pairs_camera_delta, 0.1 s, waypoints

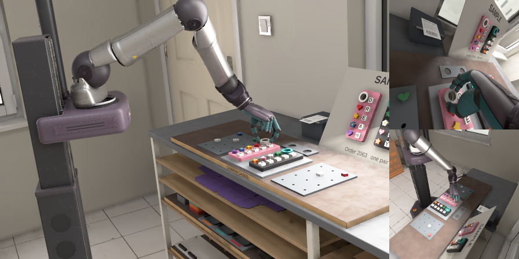R 241 31 1809, 10 95 28, 97 -3 -24, 30, tips 15 25 125, 23 70 125, 7 70 125, -10 42 56, -22 42 51. Base. Camera 639, -10 -95 -29

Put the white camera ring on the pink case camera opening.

position x=+1 y=+4 z=+3 grip=-15 thumb thumb_x=+0 thumb_y=+8 thumb_z=-1 index index_x=+0 index_y=-2 index_z=+0 middle middle_x=+0 middle_y=-5 middle_z=-2 ring ring_x=+0 ring_y=+0 ring_z=+0 little little_x=+1 little_y=+0 little_z=+0 | base forward=+0 left=+0 turn_left=+0.0
